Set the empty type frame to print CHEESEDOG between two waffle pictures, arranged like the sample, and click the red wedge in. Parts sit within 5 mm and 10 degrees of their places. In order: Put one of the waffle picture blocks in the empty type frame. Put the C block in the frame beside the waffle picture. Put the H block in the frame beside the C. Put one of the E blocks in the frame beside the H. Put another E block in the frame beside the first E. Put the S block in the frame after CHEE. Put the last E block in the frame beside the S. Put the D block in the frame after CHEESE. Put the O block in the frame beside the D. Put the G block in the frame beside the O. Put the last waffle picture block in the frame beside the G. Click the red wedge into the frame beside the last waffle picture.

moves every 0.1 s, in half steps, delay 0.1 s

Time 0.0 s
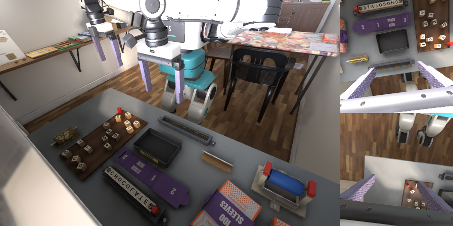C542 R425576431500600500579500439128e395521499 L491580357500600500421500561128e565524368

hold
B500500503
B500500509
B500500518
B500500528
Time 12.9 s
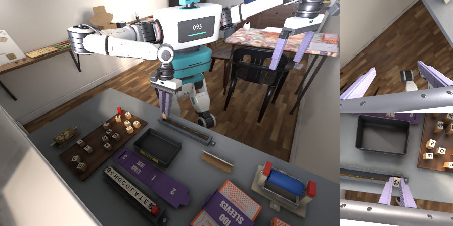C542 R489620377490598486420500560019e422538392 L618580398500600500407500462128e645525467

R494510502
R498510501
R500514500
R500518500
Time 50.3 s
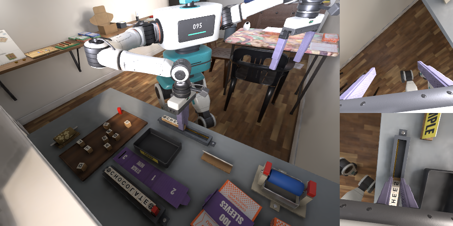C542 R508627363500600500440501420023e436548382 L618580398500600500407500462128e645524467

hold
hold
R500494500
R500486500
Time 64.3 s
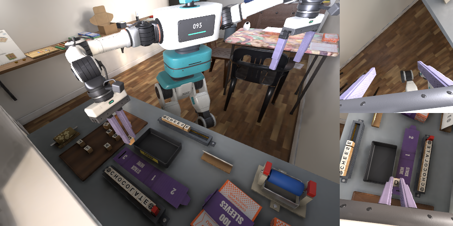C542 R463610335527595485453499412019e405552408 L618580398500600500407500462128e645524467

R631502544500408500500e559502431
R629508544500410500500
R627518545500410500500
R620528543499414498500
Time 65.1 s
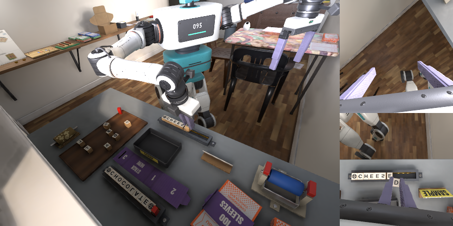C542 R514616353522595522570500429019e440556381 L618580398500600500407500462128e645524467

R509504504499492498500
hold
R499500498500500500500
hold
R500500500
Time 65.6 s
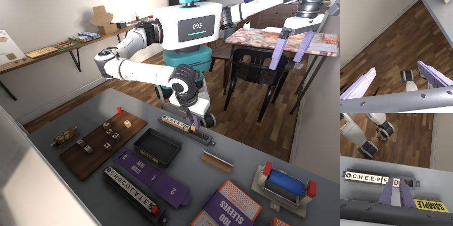C542 R520619355519595525580500440019e444557379 L618580398500600500407500462128e645524467

R501506502
R501520502
R500528500e500502500
R502524499e502502499
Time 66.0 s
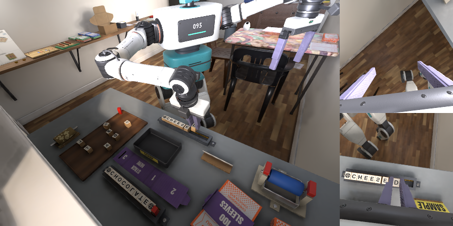C542 R520621356518595525580500440019e444558379 L618580398500600500407500462128e645524467

R500516500
R499512498
R497512497
R499514498
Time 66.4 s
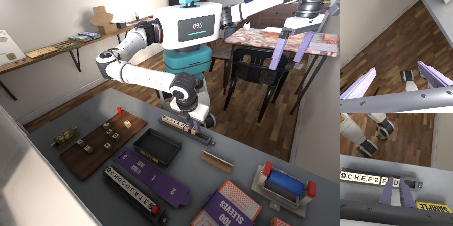C542 R520625355519595525580500440019e444558379 L618580398500600500407500462128e645524467

R500512500
hold
hold
R500500500500500500510
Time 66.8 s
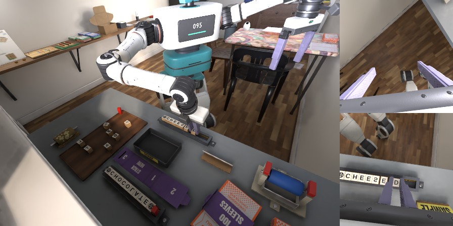C542 R520627355519595525580500440019e445559379 L618580398500600500407500462128e645524467

R500500500500500500507
hold
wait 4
R500492500
R498480501
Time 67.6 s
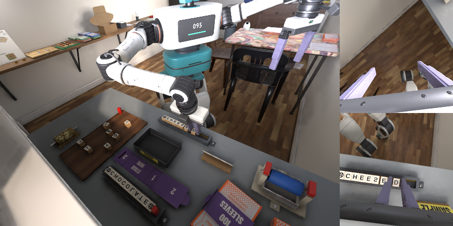C542 R520627355519595525580500440026e445559379 L618580398500600500407500462128e645524467

R485468504498500501500
R463460510497500503510
R432454517493502506500
R401456526491502507500
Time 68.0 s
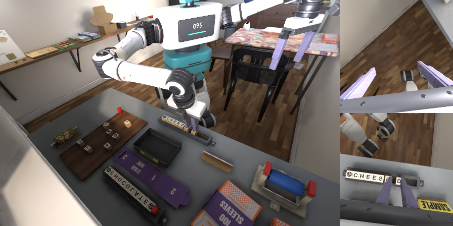C542 R518622356518595524580500440026e440557381 L618580398500600500407500462128e645524467

R382466531490502509500
R372478532490502509500
R370490533490502509500
R369502535491504511500
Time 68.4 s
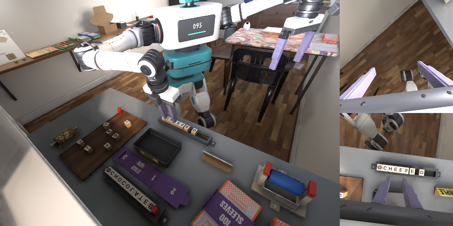C542 R491613362513598515579499438036e419553393 L618580398500600500407500462128e645524467

R369514535489504512500
R370522533489502512500
R378528531491502511500
R392532529493502510500
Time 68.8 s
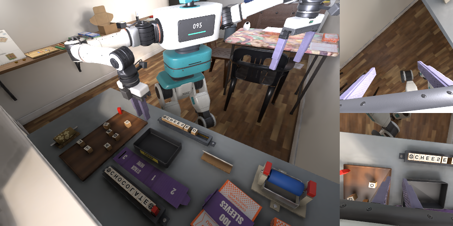C542 R462615370506600505577499436036e401552415 L618580398500600500407500462128e645524467

R421526522494502508500e473498568
R452514514e484502540
R478506504499500502500e495502518
hold
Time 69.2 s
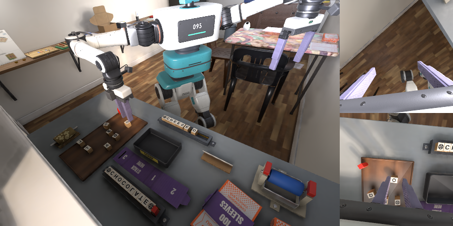C542 R444620375501600500576500435036e394551431 L618580398500600500408500462128e645524467

hold
hold
R500516500
R499532502
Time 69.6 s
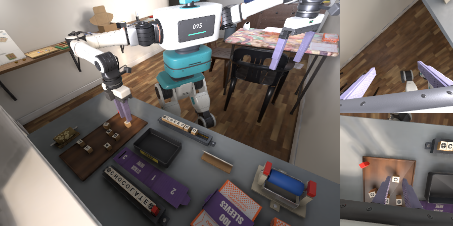C542 R444621375500600500576500435036e394551431 L618580398500600500407500462128e645524467

R498536501
R500528500
R500516500
hold
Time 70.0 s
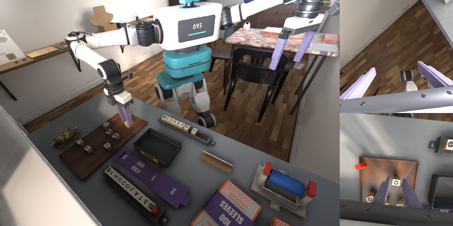C542 R443627375500600500576500435036e394551431 L618580398500600500407500462128e645524467

R500500500
hold
R500500500500502500480
hold
hold
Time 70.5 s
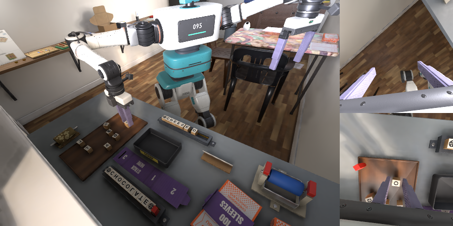C542 R443628375500600500576500435036e394551431 L618580398500600500407500462128e645524467

hold
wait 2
R500498500500500500492
R500488500
R500476500
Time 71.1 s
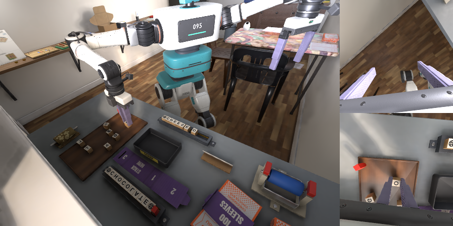C542 R443628375500600500576500435023e394551431 L618580398500600500407500462128e645524467

R502462499
R506450498500502500500
R525446493500512500500
R550448486502526499500
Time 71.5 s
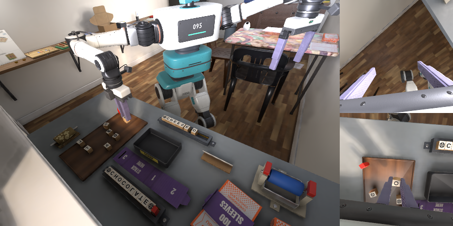C542 R444620375500600499575500434023e394551431 L618580398500600500407500462128e645524467

R582458475502544499500
R611470465500558500500
R626486462500566500500e569498383 Le500498500
R632496460500570500500
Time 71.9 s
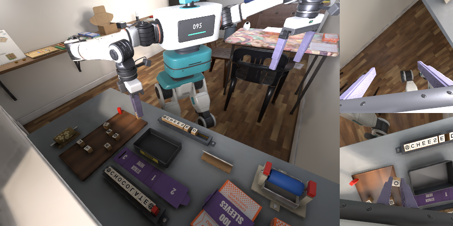C542 R465610368500600500546500411023e401552414 L618580398500600500408500462128e645524467

R634500460498572499500
R634508460498572499500
R634516458499572498500
R632524460499572498500e614504432
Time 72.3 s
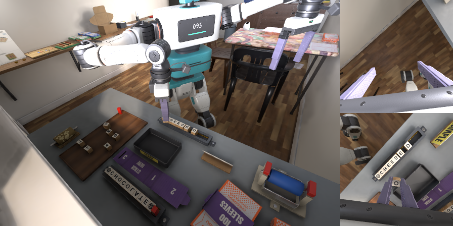C542 R495611360499600501492501400023e423551390 L618580398500600500407500462128e645524467

R625532463498568499500e610502448
R611534465496560499500e602508463
R580528473498544499500
R548518484498526499500
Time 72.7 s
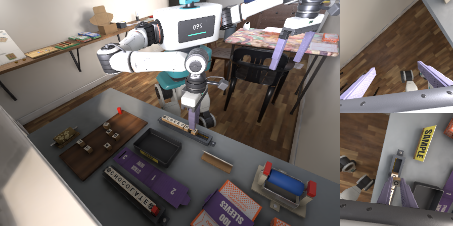C542 R521617352499600501447500415023e448552378 L618580398500600500407500462128e645524467

R523510492497512497500
R505504496499504498500
hold
hold
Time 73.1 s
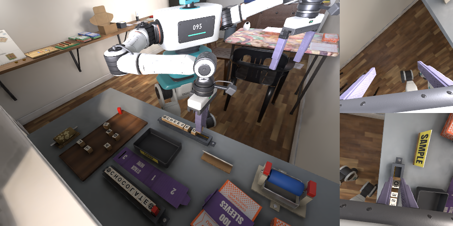C542 R525619351500600500440500420023e454554377 L618580398500600500407500462128e645524467

hold
hold
R500514500
R500528500
R500528500
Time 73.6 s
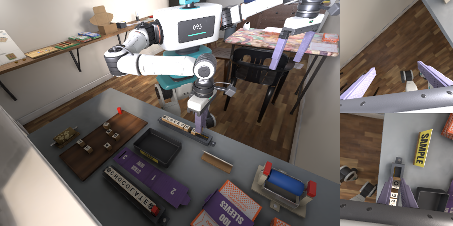C542 R525621351500600500440500420023e454554377 L618580398500600500407500462128e645524467

R500522500
R498514501
R496510499
R494510502
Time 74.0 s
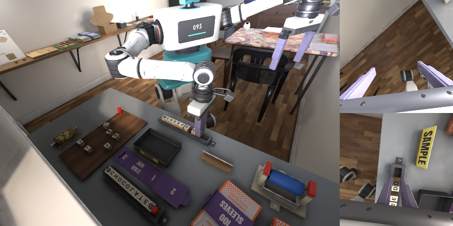C542 R525625351500600500440500420023e454556377 L618580398500600500407500462128e645524467

R493512506
R490508507
R490504507
R490500507
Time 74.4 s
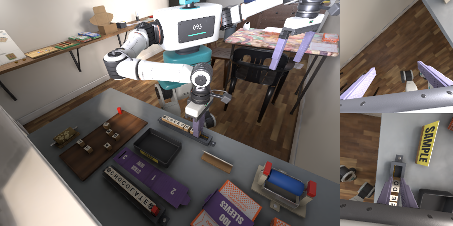C542 R523627352500600500440500420023e452557377 L618580398500600500407500462128e645524467

R490500507
R490500507
R490502507
hold
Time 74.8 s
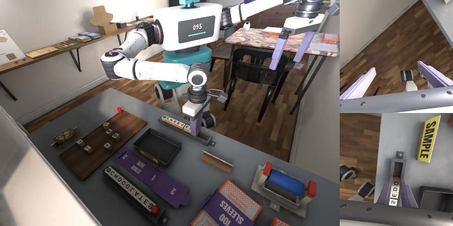C542 R521627353500600500440500420023e450558378 L618580398500600500407500462128e645524467

hold
hold
R500500500500500500510
R500500500500500500509
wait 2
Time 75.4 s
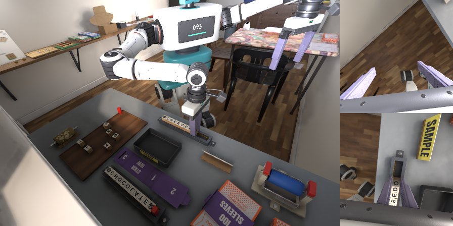C542 R520628354500600500440500420029e449558378 L618580398500600500407500462128e645524467

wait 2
R500496500
R500486500
R492474502500496500500
R476462505500488500500
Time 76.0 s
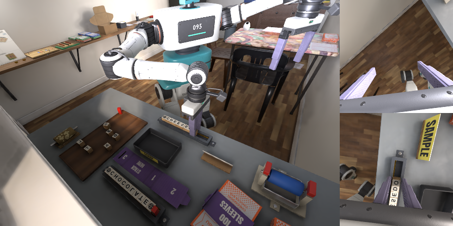C542 R520627354500600500440500420032e449557378 L618580398500600500407500462128e645524467

R449456510500472500504
R419454517500454500500
R394460522500442500500
R380472524500434500500
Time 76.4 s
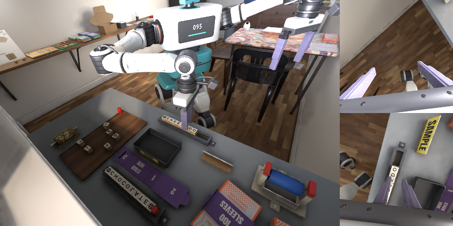C542 R509617356500600500459500409032e438553381 L618580398500600500407500462128e645524467

R376482525502432501500
R374492525502430501500
R374500525501430502500
R374502525501430502500
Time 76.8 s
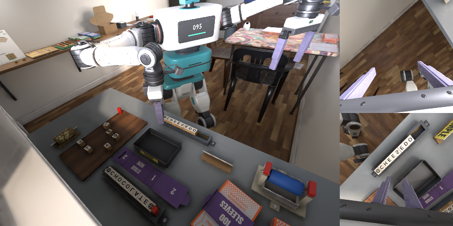C542 R482612361501600500509500400036e415552396 L618580398500600500407500462128e645524467

R374502525501430502500
R374502525501430502500
R374508525501430502500
R374518523501430502500
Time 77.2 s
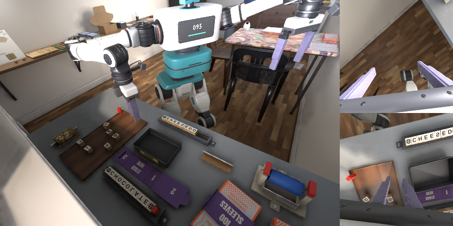C542 R454613367501600499559499419036e399552419 L618580398500600500407500462128e645524467

R377526522501432502500e473502587
R388530521501436502500e481506574
R409526517501448502500e490502553
R441518513501464502500e495498533
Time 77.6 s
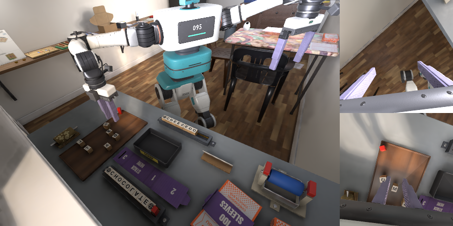C542 R427618372501600500591499458036e392552439 L618580398500600500408500462128e645525467

R469512507501480502500
R488504501
R498500499
hold
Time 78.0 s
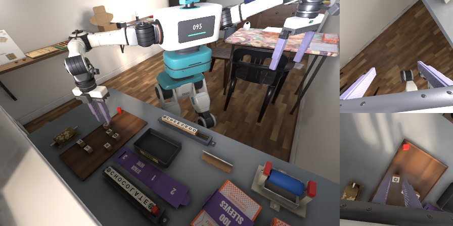C542 R418621374501600500597500475036e391552444 L618580398500600500407500462128e645524467

hold
R501516502
R499532502
R499536502
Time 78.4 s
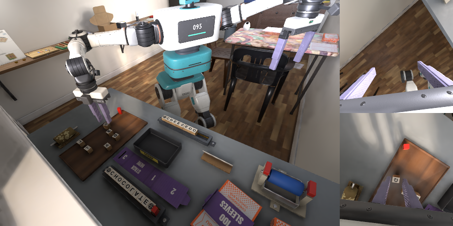C542 R418623374500600500597500475036e391552444 L618580398500600500407500462128e645524467

R500530500
R500516500
R500504500
hold
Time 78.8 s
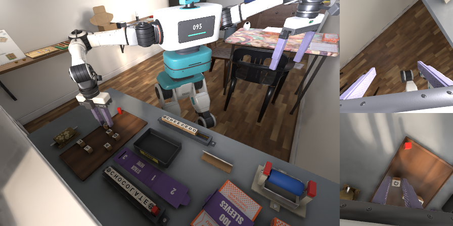C542 R418628374500600500597500475036e391551444 L618580398500600500407500462128e645524467

hold
R500500500500498500480
hold
hold
hold
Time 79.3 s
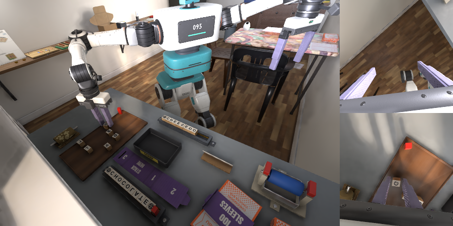C542 R418628374500600500597500476030e391551444 L618580398500600500407500462128e645524467

hold
hold
R500494500500500500492
R500484500
R502468499
